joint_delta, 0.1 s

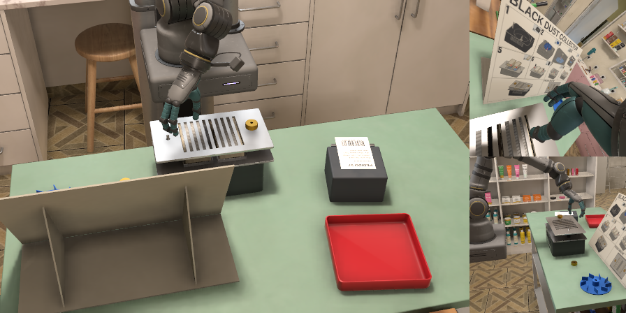R joints -14 14 -13 104 -37 48 80, 514 -59 974, -1 1 -100, 57 -82 -1, 52, tips 12 7 104, 20 71 106, 5 71 105. Torso joints 511. Base. Camera 1562 -179 1748, -75 16 -64, 21 98 0

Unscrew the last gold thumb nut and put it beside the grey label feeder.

R405623504316560798798499t500500500i500500500m500500500
